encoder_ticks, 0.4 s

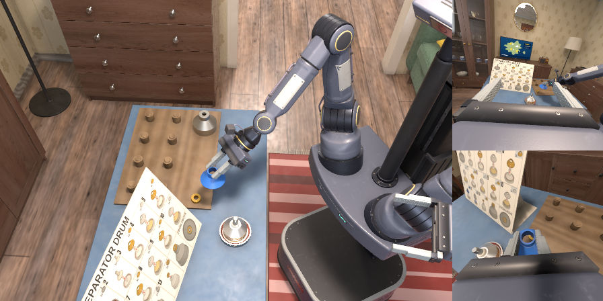R joints -43 19 -39 120 49 -9 126, 544 -178 156, 80 4 -60, 5 -100 0, 31. L joints 19 -34 -20 116 60 77 89, 300 288 412, 77 -64 -7, -63 -77 8, 110. Torso joints 439. Base. Camera 816 534 1213, -25 -57 -78, -91 41 0
1559,2267,1607,3410,2609,1940,3486,31,2267,1664,1815,3364,2733,2926,3065,110,439,0,0,2048

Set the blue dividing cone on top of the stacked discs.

1496,2297,1675,3415,2629,1942,3470,22,2267,1664,1815,3364,2733,2927,3065,110,439,0,0,2048
